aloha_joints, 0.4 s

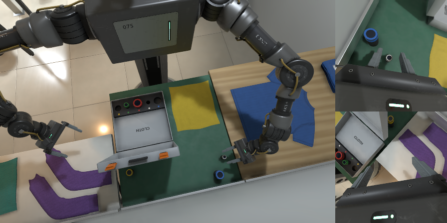R joints 113 86 -124 121 -51 6 -111, 415 -422 204, 29 41 -86, 82 -57 0, 110. L joints 79 40 -125 65 -13 40 -125, 608 279 65, 10 -70 -71, -99 -14 0, 48. Torso joints 810. Base. Camera 601 -17 1008, -29 5 -96, 20 98 -1
[1.387, 0.698, -2.178, 1.139, -0.222, 0.703, -2.182, 0.43, 1.965, 1.506, -2.171, 2.108, -0.889, 0.110, -1.944, 1.00, 0.810, 0.000, 0.000, 0.000]

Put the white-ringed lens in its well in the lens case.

[1.304, 0.655, -2.168, 1.037, -0.182, 0.732, -2.198, 0.43, 1.965, 1.507, -2.171, 2.108, -0.889, 0.110, -1.944, 1.00, 0.810, 0.000, 0.000, 0.000]
